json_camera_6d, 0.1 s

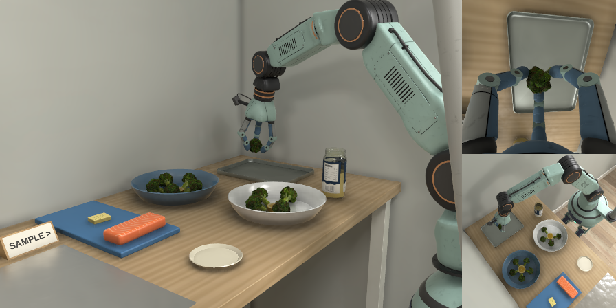R 74 -27 1401, -12 89 45, 90 -9 42, 37, tips 0 -26 147, 24 13 146, -23 13 147. Base. Camera 1238, -1 -97 -23
{"arm": {"position": [0.074, -0.027, 1.401], "rotation": [-0.413, -0.456, 0.788, 0.902, -0.088, 0.422], "gripper": 0.037, "thumb": [0.000, -0.026, 0.147], "index": [0.024, 0.013, 0.146], "middle": [-0.023, 0.013, 0.147]}, "base": [0.000, 0.000, 0.000]}

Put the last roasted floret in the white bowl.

{"arm": {"position": [0.075, -0.016, 1.343], "rotation": [-0.620, -0.419, 0.663, 0.769, -0.156, 0.620], "gripper": 0.022, "thumb": [0.000, -0.022, 0.146], "index": [0.020, 0.011, 0.145], "middle": [-0.018, 0.011, 0.145]}, "base": [0.000, 0.000, 0.000]}
